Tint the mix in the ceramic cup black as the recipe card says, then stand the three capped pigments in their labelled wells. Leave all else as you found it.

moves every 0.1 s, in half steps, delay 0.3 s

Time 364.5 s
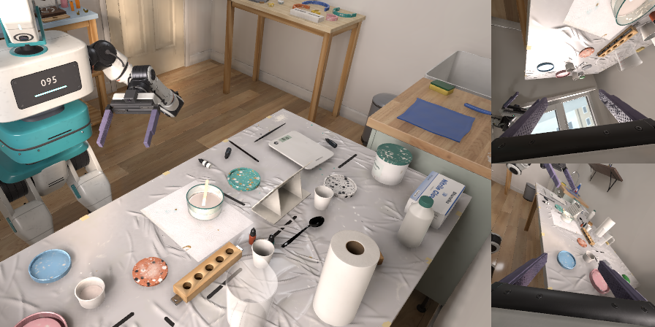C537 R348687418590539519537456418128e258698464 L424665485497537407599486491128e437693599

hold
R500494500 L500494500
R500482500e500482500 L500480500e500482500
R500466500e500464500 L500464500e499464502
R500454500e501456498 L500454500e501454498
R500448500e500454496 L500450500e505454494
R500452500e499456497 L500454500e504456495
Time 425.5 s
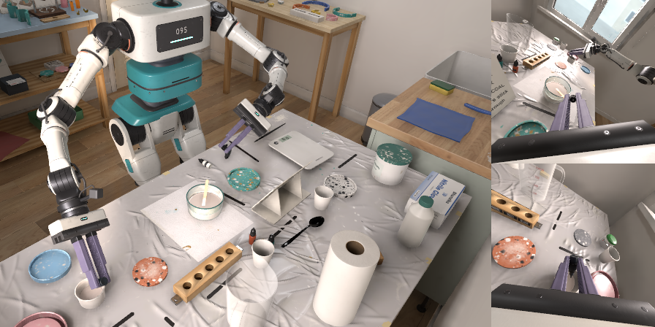C537 R430707397544564437446463424019e370658508 L493686518441542431425441529015e539660640

hold
hold
hold
hold
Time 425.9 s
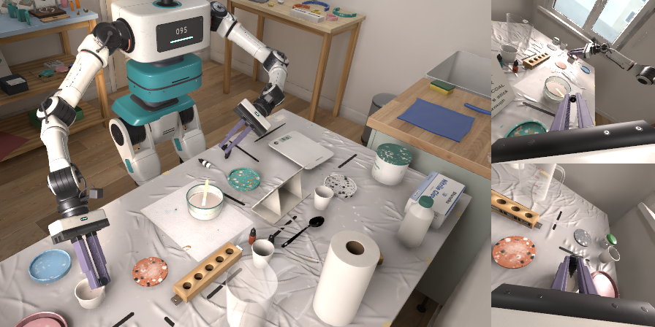C537 R430707397544564437446463424019e370658508 L493686518441542431425441529015e539660640

hold
hold
hold
hold
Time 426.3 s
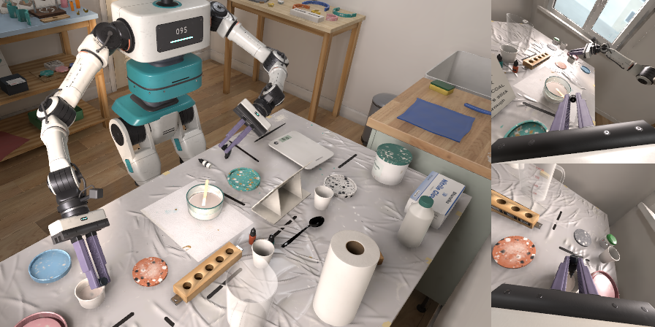C537 R430707397544564437446463424019e370658508 L493686518441542431425441529015e539660640

hold
hold
hold
hold
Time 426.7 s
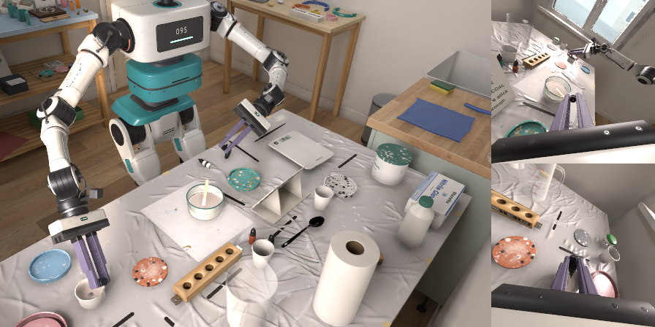C537 R430707397544564437446463424019e370658508 L493686518441542431425441529015e539660640

hold
hold
hold
hold
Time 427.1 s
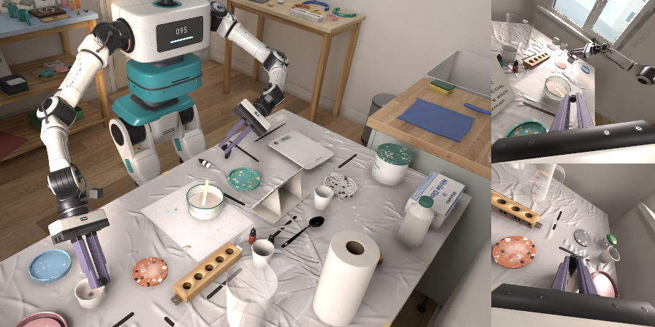C537 R430707397544564437446463424019e370658508 L493686518441542431425441529015e539660640

hold
hold
hold
hold
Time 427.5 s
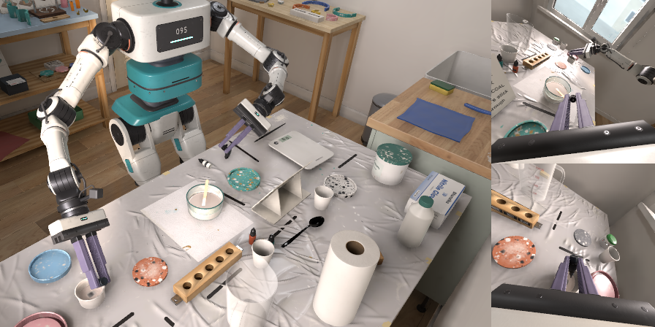C537 R430707397544564437446463424019e370658508 L493686518441542431425441529015e539660640

hold
hold
hold
hold
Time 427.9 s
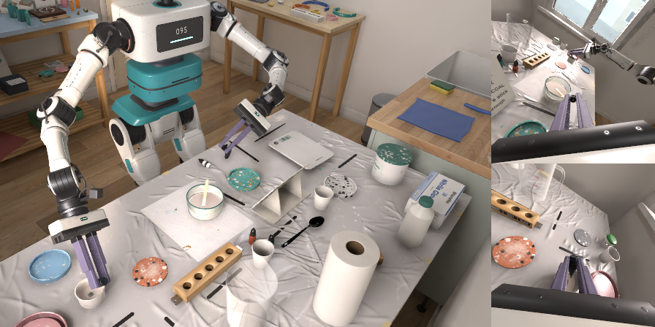C537 R430707397544564437446463424019e370658508 L493686518441542431425441529015e539660640

hold
hold
R500500500500500500509
hold
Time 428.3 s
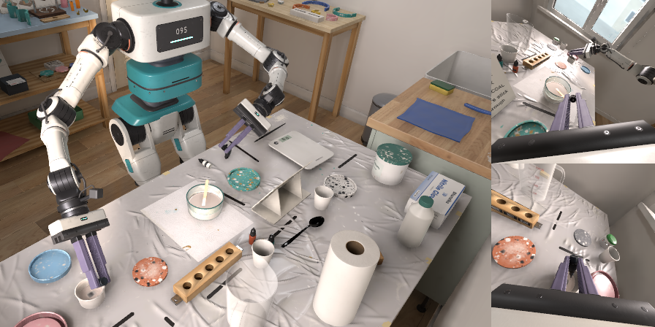C537 R430707397544564437446463424019e370658508 L493686518441542431425441529015e539660640

hold
hold
hold
R500500500500500500509
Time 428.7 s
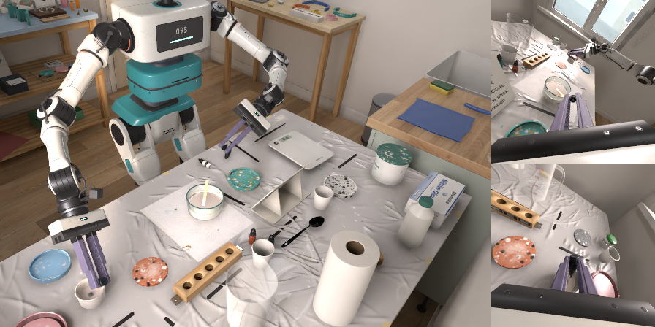C537 R430707397544564437446463424020e370658508 L493686518441542431425441529015e539660640

hold
hold
R494494493513518482500
R487488485527538462500
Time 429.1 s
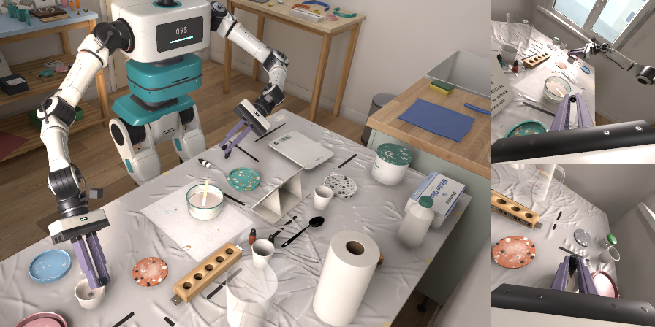C537 R430707397544564437446463424020e370658508 L493686518441542431425441529015e539660640

R480488482536550451500
R475490482539558445500
R474492486540562442500
R472498489543562441500e508506502
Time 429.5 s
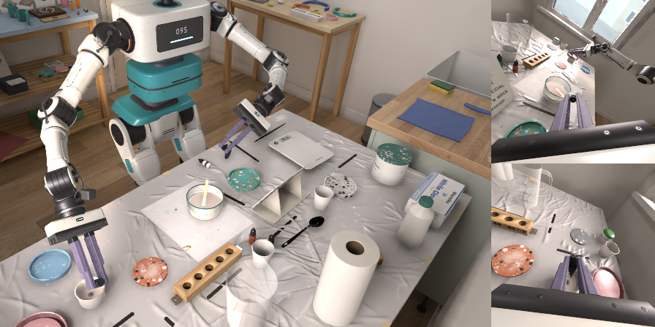C537 R428705395544564438427485433020e372657507 L493686518441542431425441529015e539660640

R475502497543562441500
R480506506543562441500
R482508516540562442500
R491510529541558444500
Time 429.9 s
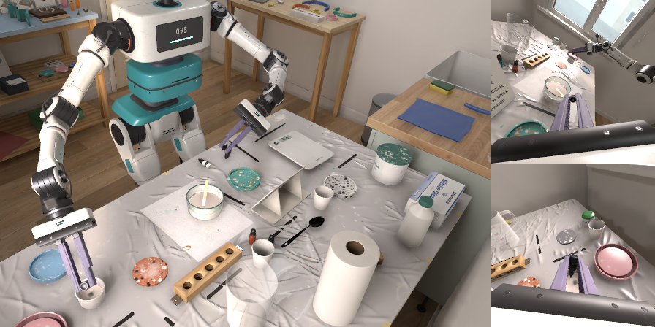C537 R422704392544564438411539477020e373658507 L493686518441542431425441529015e539660640

R513506548532536464500
R533498566525512485500
R548494582523502493500
R556494592526498497500e481506513
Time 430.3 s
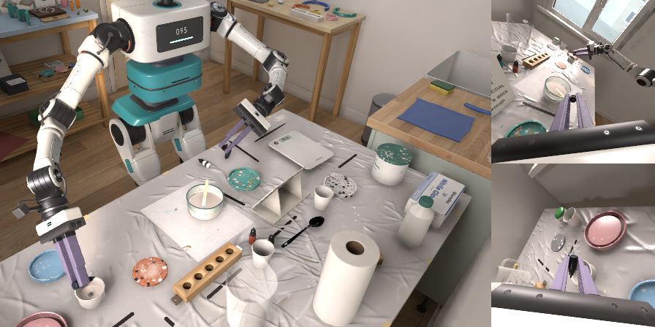C537 R419706397544565438436571529020e366662512 L493686518441542431425441529015e539660640

R560494598526498497500
R559492600527498495500
R559492600528498497500
R559492600528496497500
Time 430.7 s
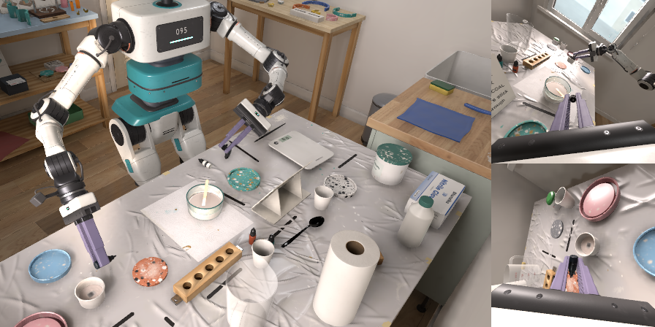C537 R430704416546573449441568543020e360664515 L493686518441542431425441529015e539660640

R561492601527496499500
R561494601527496499500
R559492600525498498500
R558492602524496500500
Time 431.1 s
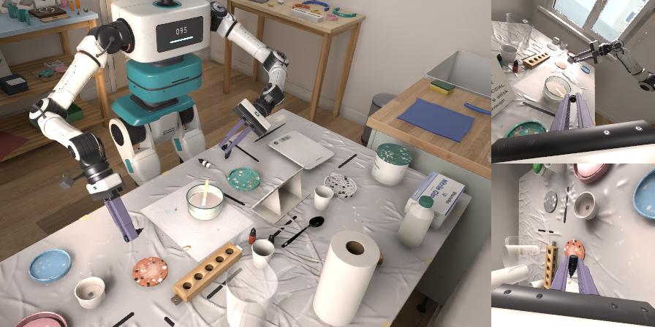C537 R443703438548580464442560555020e360664515 L493686518441542431425441529015e539660640

R561490601524496500500
R559490600526496501500
R559490600523496502500e547520498
R559490600523494502500
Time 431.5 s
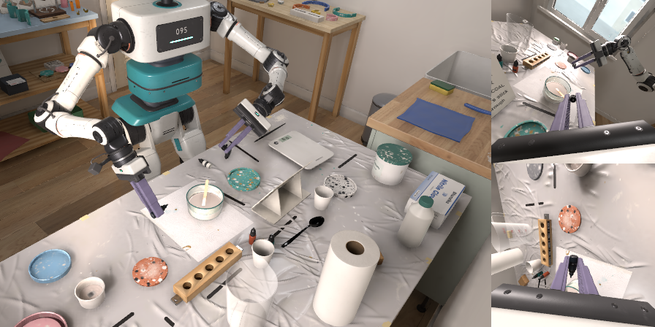C537 R456701460548585480441549564020e366667515 L493686518441542431425441529015e539660640

R559490600523494502500
R556488599521494503500
R551490590519494502500
R546492577517494501500
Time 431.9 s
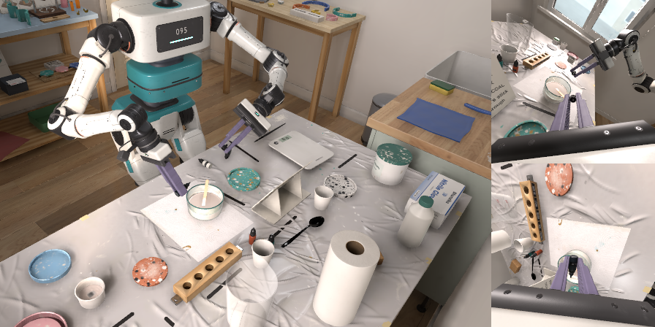C537 R469699482548588497438536570020e377671514 L493686518441542431425441529015e539660640

R535494558513494501500
R524496540508496502500 L498500499
R510498520506498501500 L491506491
L484512482
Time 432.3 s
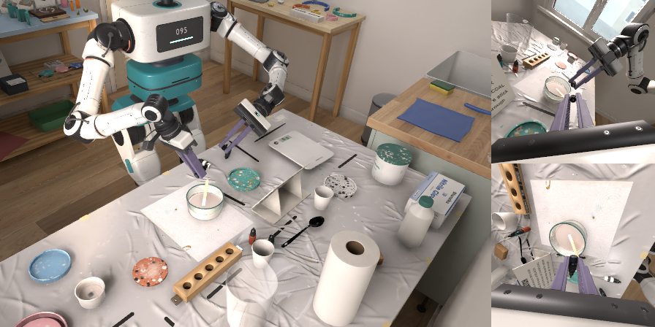C537 R480697501546588511434525571020e387673514 L493686518441542431425441529015e539660640

L480516473
L476516471
L479514475
L484512482
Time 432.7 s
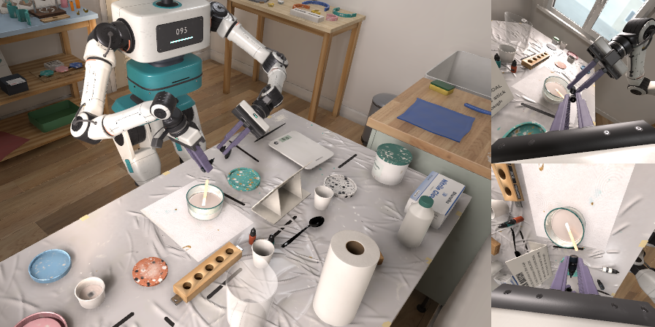C537 R482696505545588514433522571020e389673514 L491688516440542431425441529015e537661636

L492508490
L494504493
hold
hold
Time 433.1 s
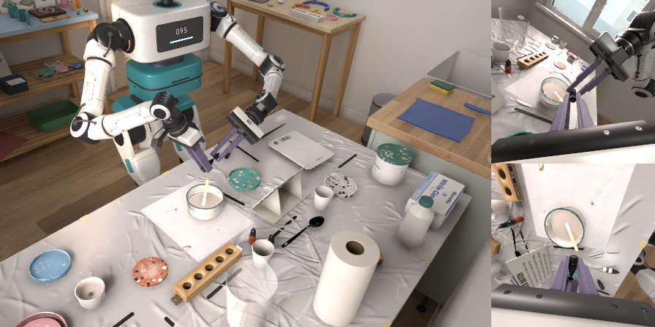C537 R482696505545588514433522571020e389673514 L487691511440542431425440529015e534662632

hold
R502500501500500500490 L499502497500500500490
L496504494
L493506492
